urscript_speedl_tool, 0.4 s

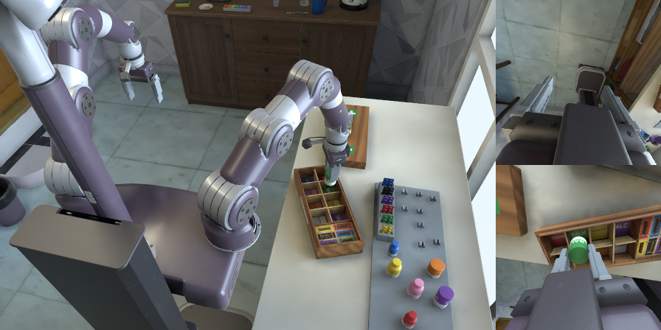R 215 925 844, 0 100 0, 12 0 -99, 38. L -392 707 1024, 0 100 0, 97 0 -26, 94. Base. Camera 1045, -5 72 69, 100 7 0

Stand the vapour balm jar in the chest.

speedl(in_tool([0.001, 0.002, 0.065, 0.02, 0.00, 0.00]), a=5) # right
rq_move(180) # right
speedl(in_tool([0.000, 0.000, 0.000, 0.00, 0.00, 0.00]), a=5) # left
rq_move(0) # left
set_base([0.000, 0.000, 0.000])
